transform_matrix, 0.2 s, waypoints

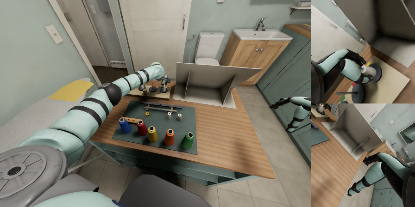R 488 -292 233, 0 0 -100, 99 15 0, 81, tips 13 -10 103, 18 89 104, 3 90 105. L 719 211 75, 0 0 -100, -100 4 0, 38, tips 13 -14 104, 18 -64 105, 3 -64 105. Base. Camera 143 30 557, 61 27 -74, 36 -93 -5
right matrix: -0.154 0.988 0.002 0.488 0.988 0.154 0.000 -0.292 0.000 0.002 -1.000 0.233; gripper: 0.081; thumb: 0.013 -0.010 0.103; index: 0.018 0.089 0.104; middle: 0.003 0.090 0.105
left matrix: -0.037 -0.999 0.000 0.719 -0.999 0.037 0.004 0.211 -0.004 0.000 -1.000 0.075; gripper: 0.038; thumb: 0.013 -0.014 0.104; index: 0.018 -0.064 0.105; middle: 0.003 -0.064 0.105
base: 0.000 0.000 0.000

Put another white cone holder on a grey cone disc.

right matrix: -0.154 0.988 0.003 0.488 0.988 0.154 0.000 -0.292 -0.001 0.003 -1.000 0.233
left matrix: -0.036 -0.999 0.000 0.714 -0.999 0.036 0.003 0.209 -0.003 0.000 -1.000 0.111
